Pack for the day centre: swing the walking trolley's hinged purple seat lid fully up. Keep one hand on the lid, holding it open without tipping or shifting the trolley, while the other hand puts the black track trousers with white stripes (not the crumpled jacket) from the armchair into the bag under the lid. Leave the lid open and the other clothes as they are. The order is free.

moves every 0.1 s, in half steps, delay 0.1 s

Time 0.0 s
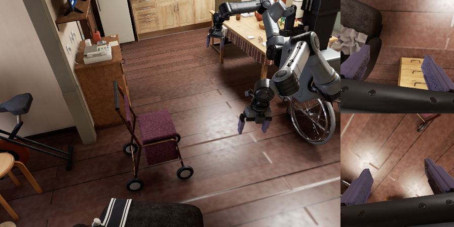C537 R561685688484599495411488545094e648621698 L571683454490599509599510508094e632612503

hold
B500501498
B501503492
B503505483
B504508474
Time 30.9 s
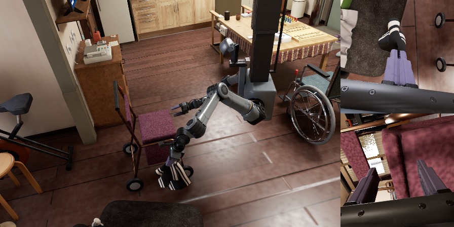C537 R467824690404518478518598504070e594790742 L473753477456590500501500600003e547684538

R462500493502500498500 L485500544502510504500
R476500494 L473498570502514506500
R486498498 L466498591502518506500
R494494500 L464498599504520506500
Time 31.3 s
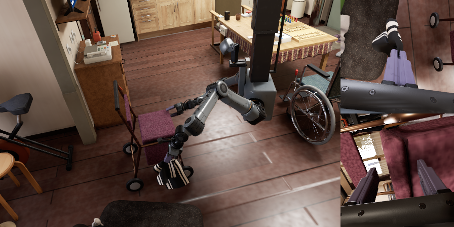C537 R459824688405520478519598505070e590791740 L468752489454588505509499600003e546683546

R494482500 L460498601504522508500
R492462500500500500500 L458496599504522508500
R490442498500500498500 L460496601504520508500
R476426496500502498500 L460496601504520508500e501498536
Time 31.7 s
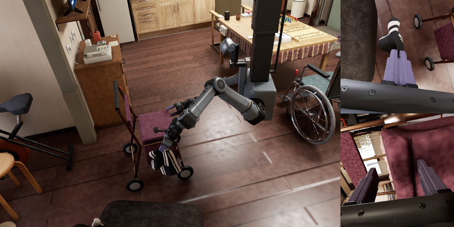C537 R459820688405522478521598505071e589788741 L460752511451586515525498597003e545683555

R464420493500500498500 L460496601504520508500e501500530
R458416491500500496500 L460494599504522508500e499504530
R458418491502500496500 L460494599504522508500e494508528
R456422491502500496500 L460496599504520510500e494508526
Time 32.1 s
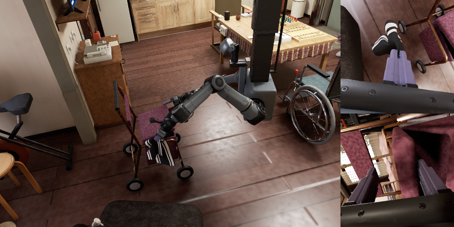C537 R453803687406526479525597506071e583782742 L452752533449582525540497591003e544684562

R448422489500500496500 L460496599504520510500
R442426487500500496500e444466479 L460494599504522508500
R440430485502500496500 L460494601504522508500
R440434485502500494500 L464496601504520508500
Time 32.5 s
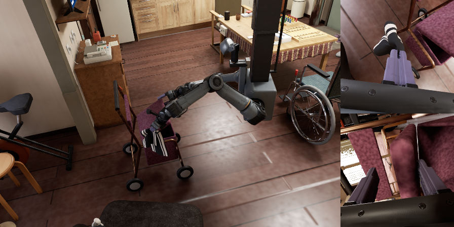C537 R444789685407530479530595507071e574777739 L445751553449579534553497585003e543686566

R440436485500500494500 L468498601502518508500
R434446485502500494500 L472496601502516508500
R428454483502500494500 L474498602504516506500
R424460483500500494500 L474498600504514506500e486528528
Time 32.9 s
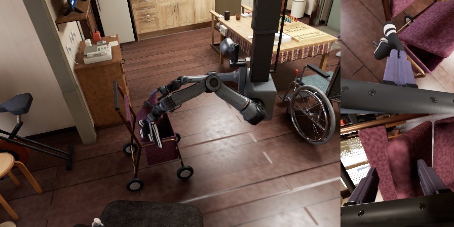C537 R431776682409536479535593508070e561768731 L438751576450575543564499577003e541690572

R422468481502500494500 L476498600502514506500e485530530
R422476481502502496500 L480500602502514504500
R424482481502502496500 L484500602504512504500e488530528
R436488483502500496500 L488500602504510504500e491532530
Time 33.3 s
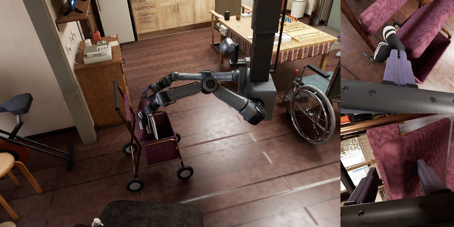C537 R415769679411541479540591509070e547757716 L433751599453573550572499569003e538696578

R448492487500500498500 L488500602502510504500e490534528
R462496493500502498500 L492500604502508504500e488536528
R474496496 L494502602502508502500e490540522
R488498498 L494502598502506502500e484546514
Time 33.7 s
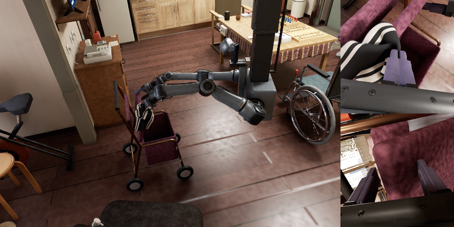C537 R404767676413544480543590510070e539745697 L431751621455571554577500564003e536704584

L494500588504506502500e480548500
L493502576502506502500
L495502558502504502500
L495500538502502502500
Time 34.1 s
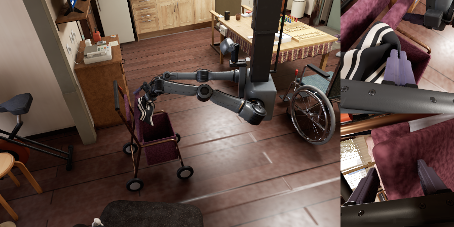C537 R403767676413545480543589510071e538742694 L431752642457570557580500560003e531714584

L496496524
L494496508
L496496502500502500500
hold
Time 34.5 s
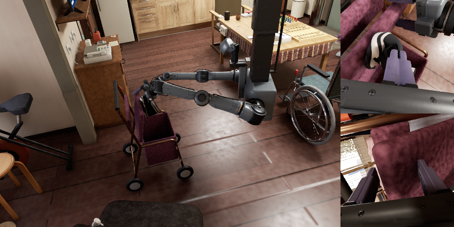C537 R403767676413545480544589510071e538742693 L431752648457569558580500560003e528720581

hold
hold
hold
hold
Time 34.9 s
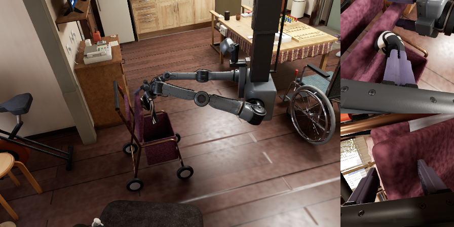C537 R403767676413545480544589510071e538742693 L430752647457569558581500559003e528720580

hold
hold
hold
hold
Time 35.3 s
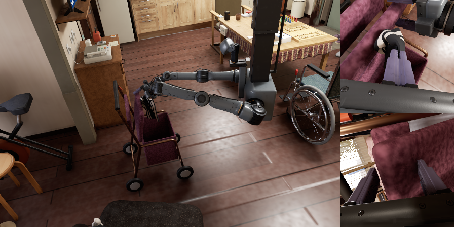C537 R403767676413545480544589510071e538742693 L430752648457569558581500559003e528720580

hold
hold
hold
hold
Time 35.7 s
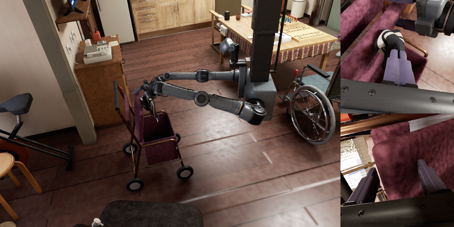C537 R403767676413545480544589510071e538742693 L430752648457569558581500559003e528720580

hold
hold
hold
hold
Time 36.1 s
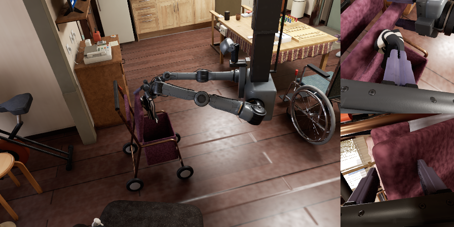C537 R403767676413545480544589510071e538742693 L430752648457569558581500559003e528720580

hold
hold
hold
hold
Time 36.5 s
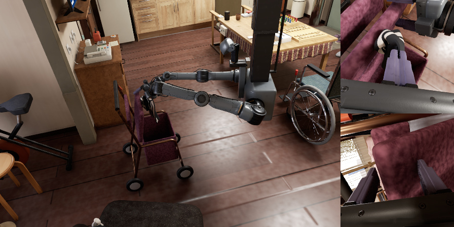C537 R403767676413545480544589510071e538742693 L430752648457569558581500559003e528720580

hold
hold
hold
hold
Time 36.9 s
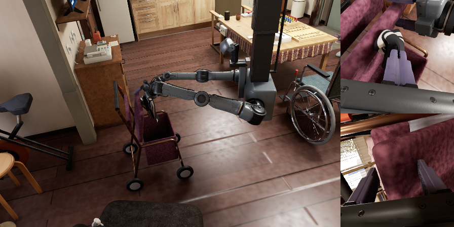C537 R403767676413545480544589510071e538742693 L430752648457569558581500559003e528720580

hold
hold
hold
hold
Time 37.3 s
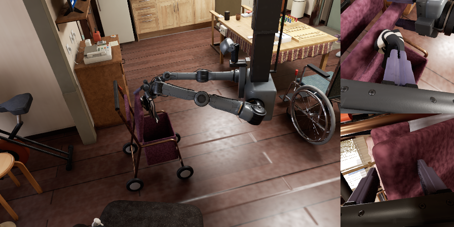C537 R403767676413545480544589510071e538742693 L430752648457569558581500559003e528720580

hold
hold
hold
hold
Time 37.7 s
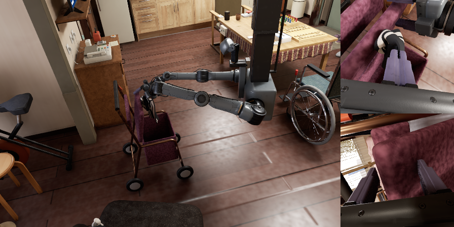C537 R403767676413545480544589510071e538742693 L430752648457569558581500559003e528720580

hold
hold
R492496498500500502497 L498520504498502500500
L500546506496504498500
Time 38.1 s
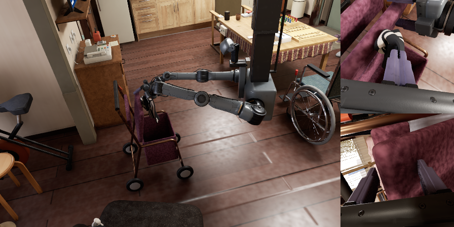C537 R403767676413545480544589510071e538742693 L430752648457569558581500559003e528721581

R494496498 L502574508496506496500
L504590508494506496500
R492496498498500504497 L506600508492506496500e494546510
L506600506492506496500
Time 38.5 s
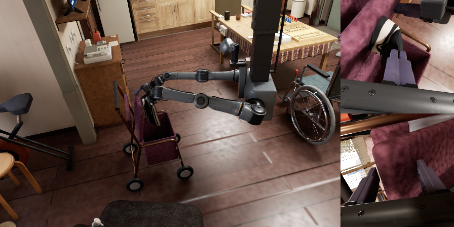C537 R403767676413546480544589511068e538741692 L432770650462573557583500556003e527729583

L506600502492504494500
R492498498 L508600498492502494500
L508600496492502496500
R492498498498500504497 L508598494492502496500
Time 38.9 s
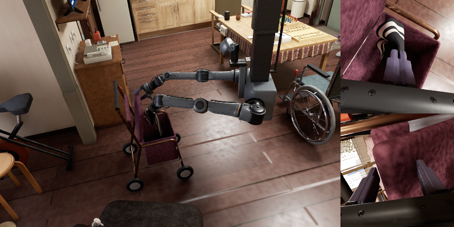C537 R403767676413545480544589510068e538741693 L434790650466577554584500554003e527737584

L510598490492500494500
L510600486492500494500
L510598484492498496500
L510596482492498496500
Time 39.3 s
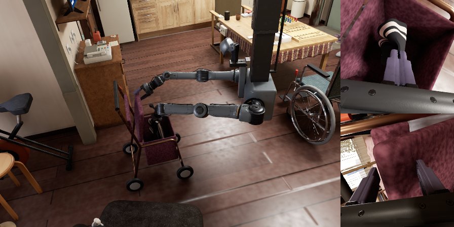C537 R403767676413546480544589510067e538741693 L437813648470582549585500553003e527748584

L508584482492498496500
L506568482494496496500
L504550484494498498500
L504536488496498498500e504506508
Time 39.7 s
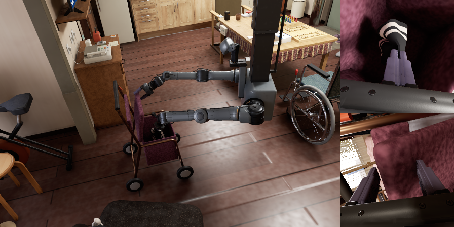C537 R403767676413546480544589510067e538741693 L440832644471585544584500555003e528758584

L500516492e502494510
L496502498
hold
hold
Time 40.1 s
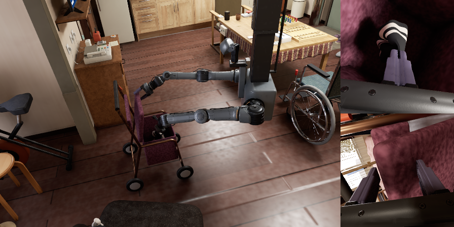C537 R403767676413546480544589510067e538741693 L441837643472586542583500556003e529758585

hold
hold
hold
L496498498500500502540
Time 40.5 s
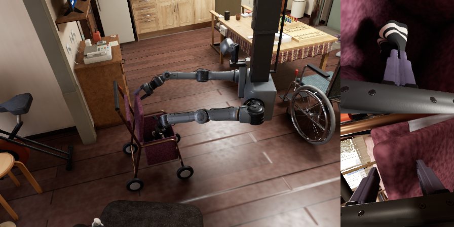C537 R403767676413546480544589510067e538741693 L441837643472586542583500556003e529759585

L496498498500500500540
L496498500500500500540
L496500498500500500540
L496496500500502500540
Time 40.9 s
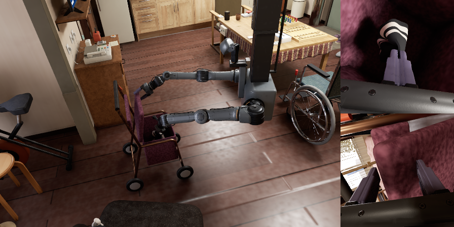C537 R403767676413546480544589510067e538741693 L441837643471586542583500556005e529759585

L496498498500500500531
L496498498
hold
hold
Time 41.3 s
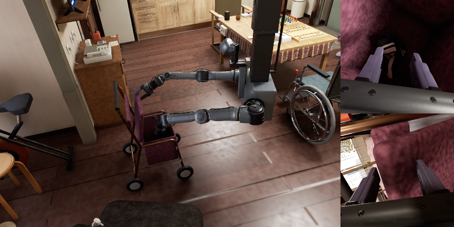C537 R403767676413546480544589510067e538741693 L441837643471586542583500556050e529759585

L496486498
L496470498e498476508
L500450494500502500500e504452528
L502428488e511418554
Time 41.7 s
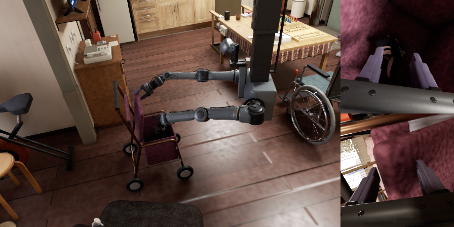C537 R403767676413546480544589510067e538741693 L441834643471586542583500556050e528756586

L498416486500498500500e515400548
L504430490e514410528
L506438492e510424512
L506434494e508436504
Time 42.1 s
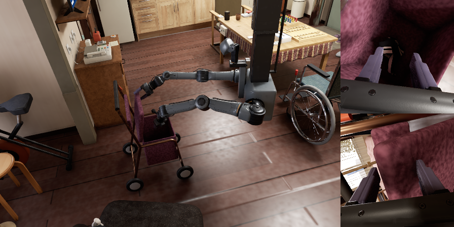C537 R403767676413546480544589510067e538741693 L442818640471586543583500556050e531736595

L498418494498502500500e508442498
L498426494
L498434494
L498450496
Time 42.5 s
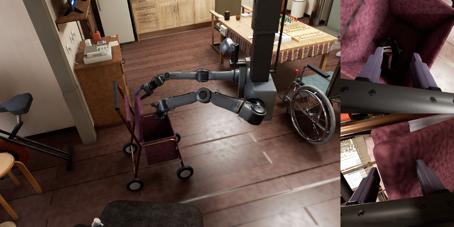C537 R403767676413545480544589510067e538741693 L443801639472586542583500555050e534722596

L498464498
L496478498
L496490498
hold
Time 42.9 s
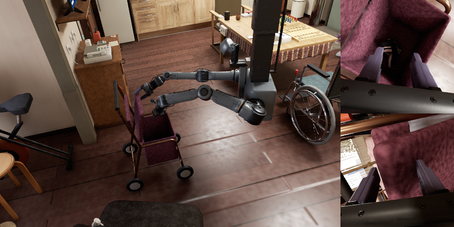C537 R403767676413545480544589510067e538741693 L443794639472586542583500555050e535719595

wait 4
L494498498
hold
hold
L496498500
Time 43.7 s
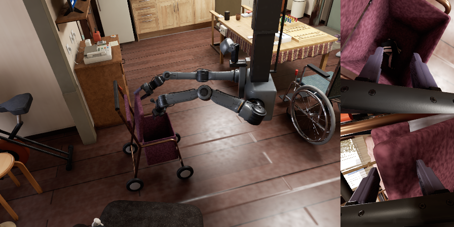C537 R403767676413545480544589510067e538741693 L443794639472586542583500555050e534719595

hold
R496498498500500500500
hold
R496500498500500502497
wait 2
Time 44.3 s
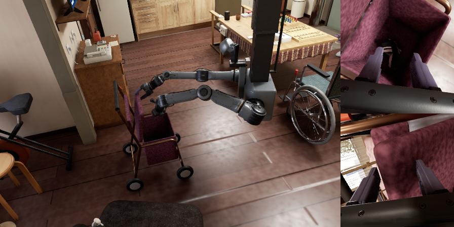C537 R403766676414547480545589511066e538741693 L443794639472586542583500555050e534719595

R498498500500500500500
hold
R496502500500500502497
hold
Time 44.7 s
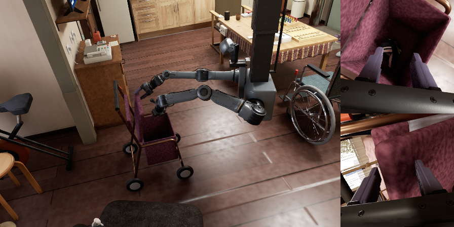C537 R404766676414547480546588511063e538740692 L443794639472586542583500555050e534719595

R496502500500500502521
hold
hold
hold
